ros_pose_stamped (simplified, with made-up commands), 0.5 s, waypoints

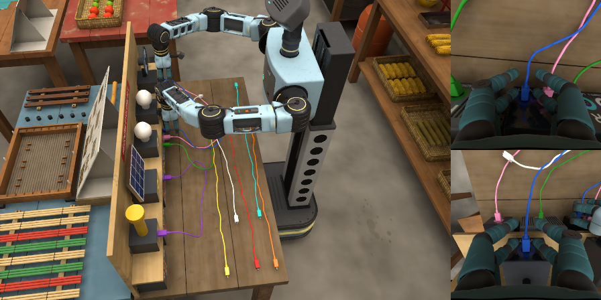R 525 -203 183, 0 0 -100, -1 100 0, 24, tips 19 -19 131, 19 21 131, -19 20 131, -19 -20 131. L 515 -27 52, 0 0 -100, -10 100 0, 24, tips 18 22 132, 19 -18 131, -19 -20 131, -19 20 131. Base. Camera 385 1035 1229, -6 -61 -79, -100 10 0
right_pose: {position: {x: 0.5249, y: -0.2034, z: 0.1832}, orientation: {x: 0.005, y: -1.000, z: 0.000, w: 0.001}}
right_gripper: {position: 0.0237}
right_thumb: {thumb_x: 0.0190, thumb_y: -0.0189, thumb_z: 0.1310}
right_index: {index_x: 0.0186, index_y: 0.0210, index_z: 0.1310}
right_middle: {middle_x: -0.0186, middle_y: 0.0196, middle_z: 0.1314}
right_ring: {ring_x: -0.0186, ring_y: -0.0202, ring_z: 0.1311}
left_pose: {position: {x: 0.5153, y: -0.0273, z: 0.0517}, orientation: {x: -0.049, y: 0.999, z: 0.000, w: 0.002}}
left_gripper: {position: 0.0239}
left_thumb: {thumb_x: 0.0185, thumb_y: 0.0218, thumb_z: 0.1319}
left_index: {index_x: 0.0186, index_y: -0.0183, index_z: 0.1311}
left_middle: {middle_x: -0.0186, middle_y: -0.0203, middle_z: 0.1314}
left_ring: {ring_x: -0.0186, ring_y: 0.0197, ring_z: 0.1312}
base: {forward: 0.0000, left: 0.0000, turn_left: 0.000}

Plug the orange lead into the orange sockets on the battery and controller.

right_pose: {position: {x: 0.4672, y: -0.1864, z: 0.1937}, orientation: {x: -0.177, y: -0.984, z: 0.000, w: 0.002}}
right_gripper: {position: 0.0221}
right_thumb: {thumb_x: 0.0190, thumb_y: -0.0192, thumb_z: 0.1311}
right_index: {index_x: 0.0186, index_y: 0.0190, index_z: 0.1309}
right_middle: {middle_x: -0.0186, middle_y: 0.0194, middle_z: 0.1314}
right_ring: {ring_x: -0.0186, ring_y: -0.0199, ring_z: 0.1312}
left_pose: {position: {x: 0.4662, y: 0.0853, z: 0.1296}, orientation: {x: -0.110, y: 0.994, z: -0.001, w: 0.001}}
left_gripper: {position: 0.0214}
left_thumb: {thumb_x: 0.0185, thumb_y: 0.0184, thumb_z: 0.1311}
left_index: {index_x: 0.0186, index_y: -0.0188, index_z: 0.1305}
left_middle: {middle_x: -0.0186, middle_y: -0.0199, middle_z: 0.1312}
left_ring: {ring_x: -0.0186, ring_y: 0.0194, ring_z: 0.1310}
base: {forward: -0.0003, left: 0.0000, turn_left: 0.000}
